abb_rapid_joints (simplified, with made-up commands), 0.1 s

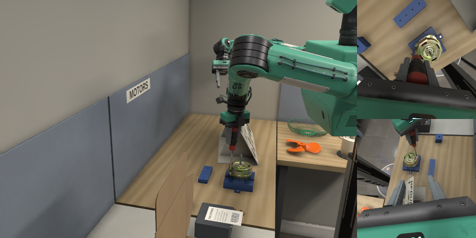R joints 84 86 -78 121 -52 72 -59, 434 -315 1213, 0 67 -74, 100 0 0, 50. L joints 106 8 -117 112 -87 59 -142, 433 -56 1049, 3 -6 -100, -89 -45 0, 29. Torso joints 771. Base. Camera 660 1187 1563, -1 -95 -32, -100 1 0
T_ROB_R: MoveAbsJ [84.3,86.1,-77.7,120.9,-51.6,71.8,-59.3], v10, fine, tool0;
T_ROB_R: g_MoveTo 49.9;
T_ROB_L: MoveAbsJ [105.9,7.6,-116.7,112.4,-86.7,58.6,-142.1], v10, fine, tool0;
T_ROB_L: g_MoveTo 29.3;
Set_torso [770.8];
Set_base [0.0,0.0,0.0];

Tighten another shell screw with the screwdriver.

T_ROB_R: MoveAbsJ [84.5,86.2,-77.5,121.0,-51.4,72.1,-59.1], v10, fine, tool0;
T_ROB_L: MoveAbsJ [106.9,7.4,-116.4,112.2,-84.6,58.7,-144.1], v40, fine, tool0;
T_ROB_L: g_MoveTo 0.4;
Set_torso [768.5];
